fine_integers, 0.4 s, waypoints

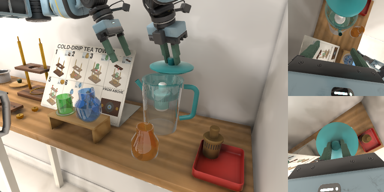R 559 -72 261, 37 3 -93, 13 -99 1, 28. L 460 80 262, 23 -37 -90, -84 -54 1, 100. Base. Camera 97 -513 412, 56 72 -41, 79 -62 0
55854,-7220,26127,-30696,-2040,-5845,2811,45966,8032,26225,25163,-13723,5687,9986,0,0,0

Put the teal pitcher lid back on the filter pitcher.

54058,-5008,25878,-30682,-2048,-5797,35,45974,8025,26208,25164,-13724,5680,9986,-1,-15,0
